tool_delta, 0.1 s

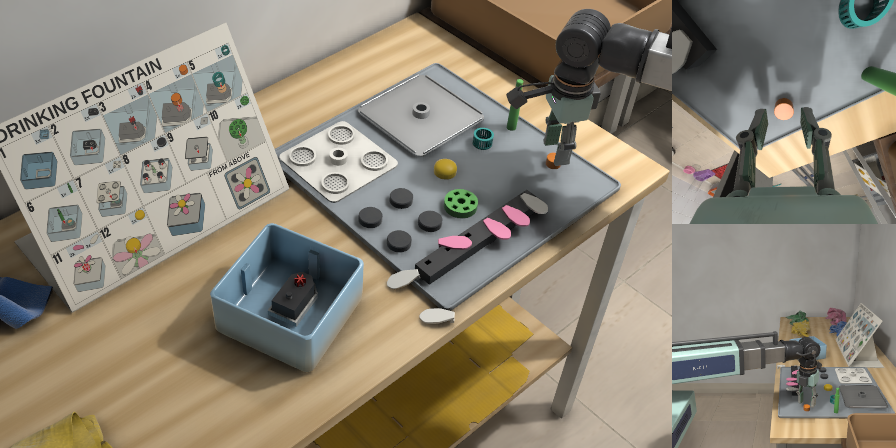R 389 1062 1198, 0 100 0, -18 0 98, 42. Base. Camera 1109, 0 72 69, 100 0 0

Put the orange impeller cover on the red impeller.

R500500518500499501500 B500500500
